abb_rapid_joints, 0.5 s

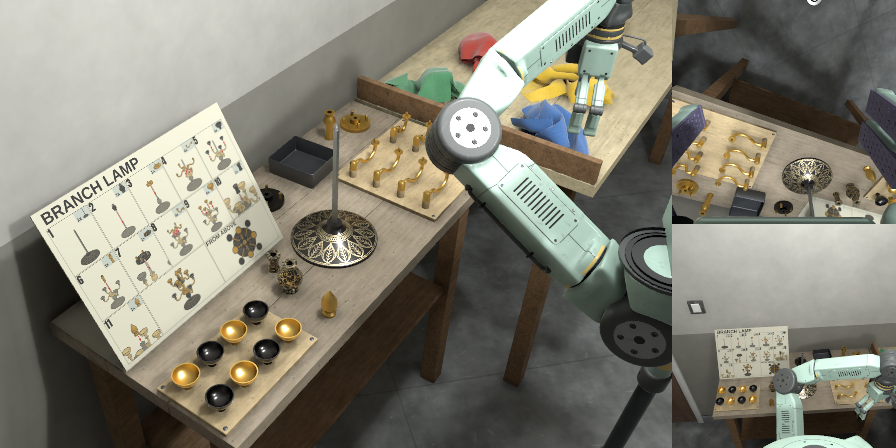R joints 16 116 58 100 56 113 50, 333 -381 303, 0 0 -100, 0 100 0, 120. Torso joints 610. Base. Camera 498 807 981, 17 -75 -64, -97 -23 2
MoveAbsJ [15.8,115.8,58.4,100.3,56.3,112.7,49.5], vmax, fine, tool0;
g_MoveTo 119.9;
Set_torso [609.7];
Set_base [0.0,0.0,0.0];

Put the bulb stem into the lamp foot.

MoveAbsJ [15.9,115.8,58.5,100.1,56.3,112.7,49.6], vmax, fine, tool0;
Set_base [31.0,-70.3,-0.1];
